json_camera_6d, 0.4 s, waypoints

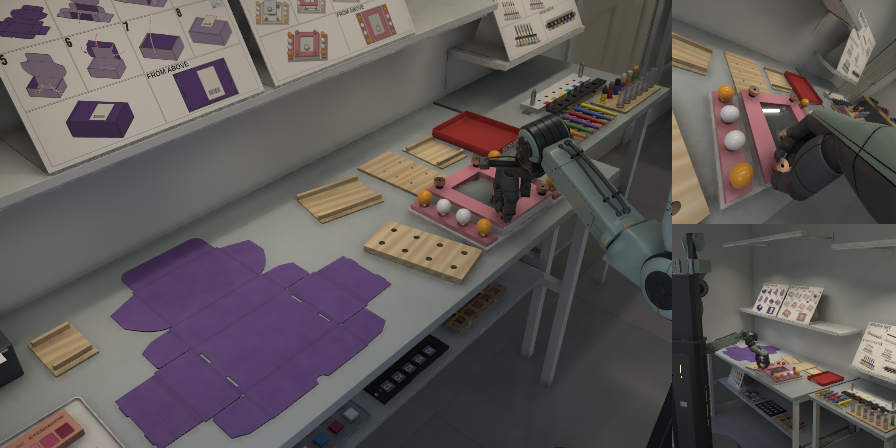R 360 -31 1372, 2 82 57, 7 -57 82, 18, tips 20 37 148, 31 74 150, 8 74 150, -13 49 78. Base. Camera 1623, -2 -82 -57
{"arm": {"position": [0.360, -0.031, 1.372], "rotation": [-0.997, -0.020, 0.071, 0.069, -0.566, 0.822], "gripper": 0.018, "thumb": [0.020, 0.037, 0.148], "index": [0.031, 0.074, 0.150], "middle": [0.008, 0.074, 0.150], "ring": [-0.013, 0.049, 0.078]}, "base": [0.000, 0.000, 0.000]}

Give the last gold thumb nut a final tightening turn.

{"arm": {"position": [0.360, -0.030, 1.372], "rotation": [-0.981, -0.091, 0.173, 0.195, -0.559, 0.806], "gripper": 0.001, "thumb": [0.023, 0.067, 0.137], "index": [0.028, 0.058, 0.145], "middle": [0.007, 0.060, 0.143], "ring": [-0.013, 0.049, 0.073]}, "base": [0.000, 0.000, 0.000]}
